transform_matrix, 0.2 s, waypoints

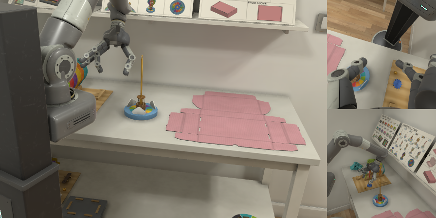R 468 92 227, -53 -28 -80, -57 81 10, 80, tips 0 -53 176, 30 125 157, 0 50 178, -30 125 157. Base. Camera -609 -752 666, 80 45 -41, 51 -86 5
matrix: -0.625 -0.572 -0.532 0.468 -0.509 0.815 -0.278 0.092 0.592 0.097 -0.800 0.227; gripper: 0.080; thumb: 0.000 -0.053 0.176; index: 0.030 0.125 0.157; middle: 0.000 0.050 0.178; ring: -0.030 0.125 0.157
base: 0.000 0.000 0.000

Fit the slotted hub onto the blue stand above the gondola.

matrix: -0.069 -0.987 -0.148 0.411 -0.776 0.147 -0.614 0.178 0.627 0.072 -0.776 0.189; index: 0.030 0.124 0.157; middle: 0.000 0.051 0.178; ring: -0.030 0.124 0.157
